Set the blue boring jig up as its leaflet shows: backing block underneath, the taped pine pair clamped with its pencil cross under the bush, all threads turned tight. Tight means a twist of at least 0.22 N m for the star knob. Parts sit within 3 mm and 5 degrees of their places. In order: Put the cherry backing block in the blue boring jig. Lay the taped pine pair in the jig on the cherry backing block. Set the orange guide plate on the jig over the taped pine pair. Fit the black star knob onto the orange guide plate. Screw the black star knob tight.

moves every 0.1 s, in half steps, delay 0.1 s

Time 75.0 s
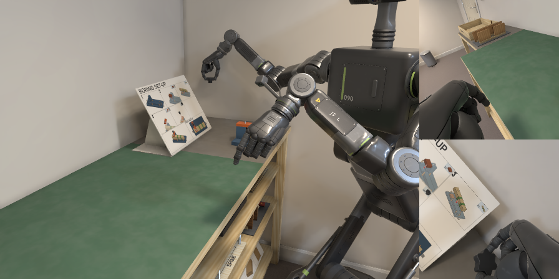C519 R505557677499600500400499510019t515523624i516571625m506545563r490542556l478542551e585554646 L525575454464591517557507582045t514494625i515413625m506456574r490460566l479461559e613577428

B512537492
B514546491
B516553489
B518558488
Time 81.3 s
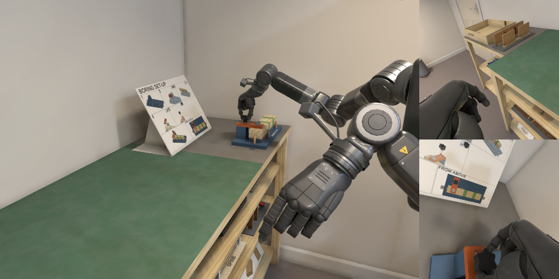C519 R542589609499600502447498585021t515523624i516573625m506545563r490543556l478542551e621570554 L530576376466591522568507573045t514494625i515413625m506456574r490460566l479461559e614577339

Rt500498500i500502500
Rt500498500i500502500
Rt500494500i500506500m500500502r500499501l500499501
Rt500493500m500499506r500500503
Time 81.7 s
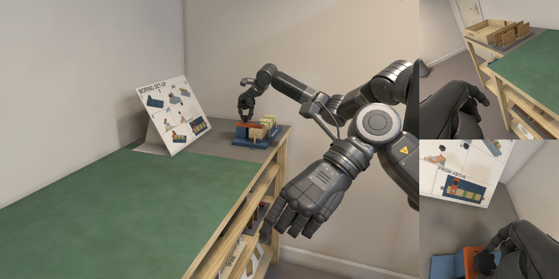C519 R542589609498600502448498585025t515520624i516576625m506545563r490543556l478541551e621570554 L530576375466591523568507573045t514494625i515413625m506456574r490460566l479461559e614577339

Rt500494500r500498506l501498505
Rm500500506r500499503l501499504
Rm500500506r500497504l501498504
Rm500500505r500498504l500500504
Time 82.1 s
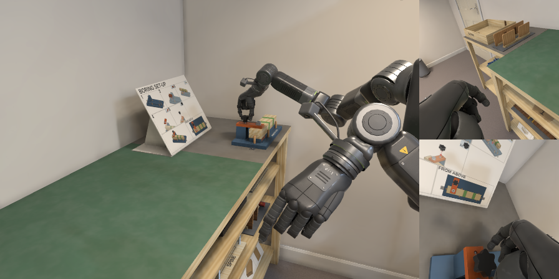C519 R542589609498600502448498585032t515514624i516579625m506544571r490541561l479539556e621570554 L530576376466591522568507573045t514494625i515413625m506456574r490460566l479461559e614577339

R502498496l500500504
R511498487498500498500l500500502
R521500481m500500501r500501501l501500501
R535498482498498498500r500501501
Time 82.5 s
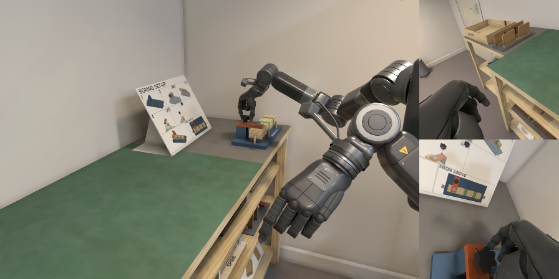C519 R544589607499600501447499585034t515514624i516582625m506544574r490540565l478539559e623571554 L530576376466591522568507573045t514494625i515413625m506456574r490460566l479461559e614577339

R545498485498496498500
R542500473498496498500i499493500
R528500458498496498500i500489500
R501498450498494498500i502487500
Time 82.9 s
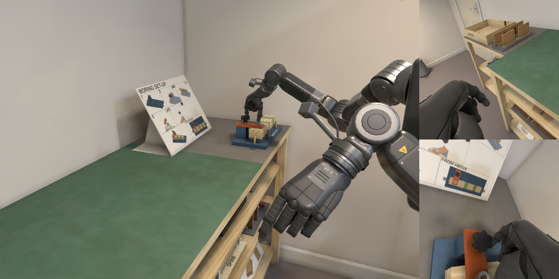C519 R552589603500600500446500584037t515514624i512588625m506544574r490540566l479539559e629575552 L530575376466591522568507573045t514494625i515413625m506456574r490460566l479461559e614577339

R477498453498492498500i504486500e496496502
R452498471498490498500i503491500
R448500497498492498500i502499501
R457500523498494498500i501503501
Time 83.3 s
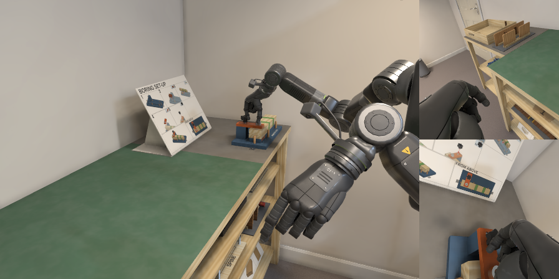C519 R545589597501600499442501582028t515514624i516570624m506544574r490540566l479539559e626573553 L530576375466591523567507573045t514494625i515413625m506456574r490460566l479461559e614576339

R476500539498494500500i500507501
R503500546500494500500i499511501
R529500542500496498500i498512501
R550500529500498498500i498512500
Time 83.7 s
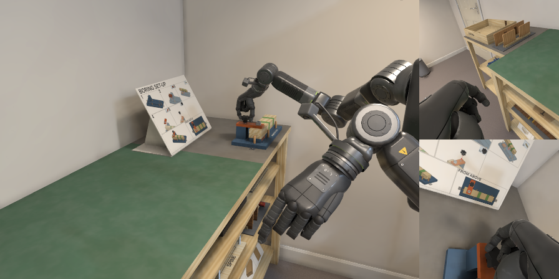C519 R542589605501600498438502579034t515514624i518583626m506544574r490540566l479539559e622570554 L529576375466591522567507574045t514494625i515413625m506456574r490460566l479461559e614576339

R558502507498498498500i498502500
R549500477500496498500i498495500
R530496458500496498500i497491500
R503496450498496498500i499487500
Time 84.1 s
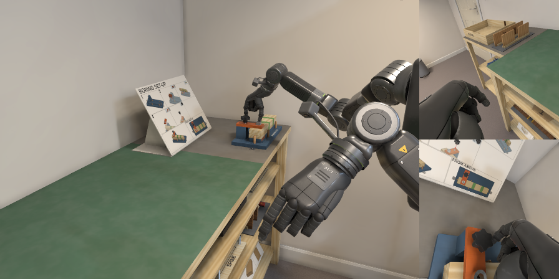C519 R553589604502600498437503578038t515514624i512591625m506544574r490540566l479539559e629574552 L530575376466591522568507573045t514494625i515413625m506456574r490460566l479461559e614577339

R477496453498494498500i502486501
R452498467498490500500i503489500
R444500493500490498500e471474514
R455502523i501504501
